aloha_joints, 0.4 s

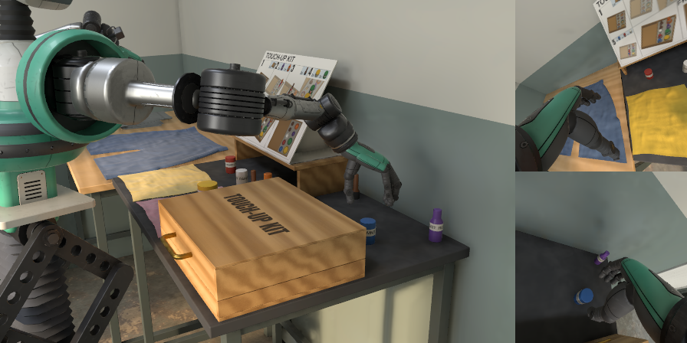R joints 92 82 -100 98 50 -64 78, 497 -514 107, 1 0 -100, 66 -75 0, 62, tips 15 8 125, 21 85 126, 4 85 126, -12 86 122, -27 84 111. L joints 88 77 -67 120 -107 78 -138, 479 287 284, 0 0 -100, -100 1 0, 96, tips 15 12 123, 21 -106 124, 4 -106 125, -13 -107 122, -28 -104 102. Torso joints 286. Base. Camera -412 -1020 509, 70 64 -31, 66 -75 -3
[1.541, 1.346, -1.165, 2.096, -1.876, 1.357, -2.401, 1.00, 0.015, 0.012, 0.123, 0.021, -0.106, 0.124, 0.004, -0.106, 0.125, -0.013, -0.107, 0.122, -0.028, -0.104, 0.102, 1.599, 1.439, -1.750, 1.717, 0.878, -1.118, 1.359, 0.64, 0.015, 0.008, 0.125, 0.021, 0.085, 0.126, 0.004, 0.085, 0.126, -0.012, 0.086, 0.122, -0.027, 0.084, 0.111, 0.286, 0.000, 0.000, 0.000]

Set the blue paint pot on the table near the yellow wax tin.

[1.540, 1.346, -1.165, 2.096, -1.876, 1.356, -2.401, 1.00, 0.015, 0.012, 0.123, 0.021, -0.106, 0.124, 0.004, -0.106, 0.125, -0.013, -0.107, 0.122, -0.028, -0.104, 0.102, 1.491, 1.379, -1.798, 1.647, 0.799, -0.997, 1.472, 0.64, 0.015, 0.008, 0.125, 0.021, 0.085, 0.126, 0.004, 0.086, 0.126, -0.012, 0.086, 0.122, -0.028, 0.088, 0.109, 0.286, 0.000, 0.000, 0.000]
